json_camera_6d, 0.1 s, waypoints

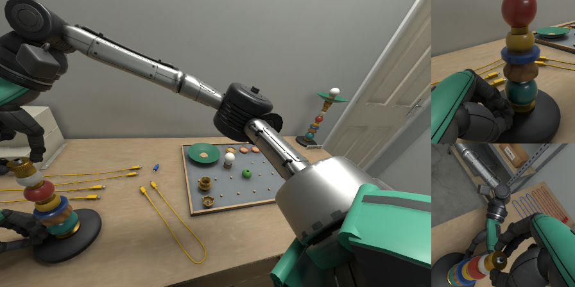R -340 29 265, -13 82 56, -75 29 -60, 23, tips 14 27 124, 24 65 125, 6 65 125, -10 40 65, -21 39 58. L -409 217 356, 45 59 66, -5 76 -65, 0, tips 14 -42 124, 22 -52 126, 4 -52 124, -12 -48 120, -28 -53 109. Base. Head -41 24. Camera 475, 15 -82 -55
{"right": {"position": [-0.340, 0.029, 0.265], "rotation": [0.653, 0.497, -0.571, -0.746, 0.291, -0.599], "gripper": 0.023, "thumb": [0.014, 0.027, 0.124], "index": [0.024, 0.065, 0.125], "middle": [0.006, 0.065, 0.125], "ring": [-0.010, 0.040, 0.065], "little": [-0.021, 0.039, 0.058]}, "left": {"position": [-0.409, 0.217, 0.356], "rotation": [0.890, -0.262, -0.373, -0.047, 0.761, -0.647], "gripper": 0.000, "thumb": [0.014, -0.042, 0.124], "index": [0.022, -0.052, 0.126], "middle": [0.004, -0.052, 0.124], "ring": [-0.012, -0.048, 0.120], "little": [-0.028, -0.053, 0.109]}, "base": [0.000, 0.000, 0.000], "head": [-0.714, 0.418]}

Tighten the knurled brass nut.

{"right": {"position": [-0.341, 0.029, 0.265], "rotation": [0.065, 0.565, -0.822, -0.988, -0.080, -0.134], "gripper": 0.007, "thumb": [0.016, 0.040, 0.121], "index": [0.023, 0.059, 0.124], "middle": [0.005, 0.057, 0.122], "ring": [-0.010, 0.040, 0.061], "little": [-0.020, 0.040, 0.054]}, "left": {"position": [-0.409, 0.224, 0.359], "rotation": [0.890, -0.268, -0.369, -0.047, 0.751, -0.659], "gripper": 0.000, "thumb": [0.015, -0.045, 0.123], "index": [0.021, -0.049, 0.125], "middle": [0.004, -0.052, 0.125], "ring": [-0.012, -0.052, 0.122], "little": [-0.028, -0.053, 0.109]}, "base": [0.000, 0.000, 0.000], "head": [-0.700, 0.414]}
